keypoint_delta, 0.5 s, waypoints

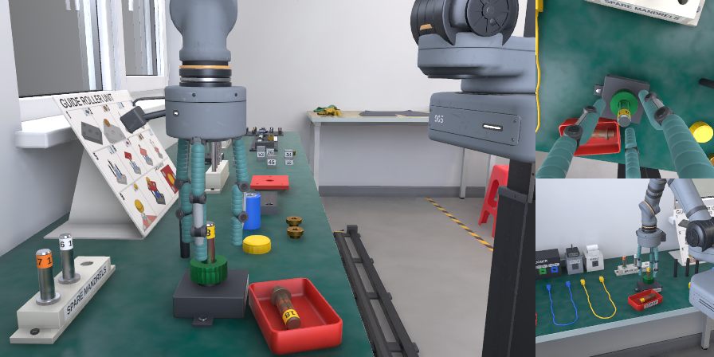R -78 211 600, -1 100 1, -80 -1 60, 62. Base. Camera 1082, 0 21 98, 100 0 0

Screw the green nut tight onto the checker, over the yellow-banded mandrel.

R499410500517499490488500512 B500499500
